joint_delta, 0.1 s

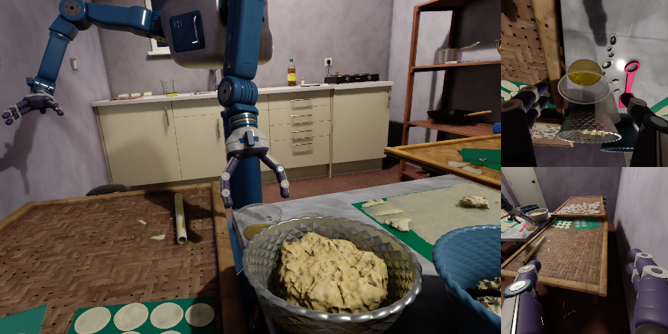R joints 113 44 82 64 -61 -58, 599 -317 248, 50 78 -37, 84 -55 -3, 126, tips 0 -75 146, 12 74 147, -12 74 147. L joints 108 36 95 -140 -25 62, 516 497 82, 30 36 -88, -77 64 0, 108, tips 0 63 145, 12 -61 147, -12 -62 147. Torso joints 788. Camera 989 829 321, -78 -56 -29, -57 82 -6

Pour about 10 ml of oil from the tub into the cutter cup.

R499500500501499500500i500500500m500500500 L455479453490523531497t500498500i500502500m500502500
